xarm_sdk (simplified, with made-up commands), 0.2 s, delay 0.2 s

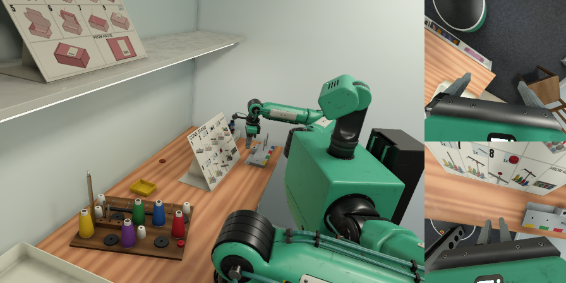R 189 -614 193, 4 -1 -100, -10 -100 1, 18. L 432 488 385, 0 0 -100, 0 100 0, 110. Base. Camera 516 779 881, -9 -90 -43, -99 6 8
right.set_servo_cartesian([188.7, -614.1, 193.4, 179.5, -2.2, -5.6])
right.set_gripper_position(139)
left.set_servo_cartesian([432.4, 488.0, 385.4, 180.0, -0.1, -180.0])
left.set_gripper_position(850)
base.move(0.0, 0.0, 0.0)

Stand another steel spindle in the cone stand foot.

right.set_servo_cartesian([262.8, -537.2, 196.7, 180.1, -3.4, -8.0])
left.set_servo_cartesian([432.8, 487.8, 385.2, 180.0, -0.1, -180.0])
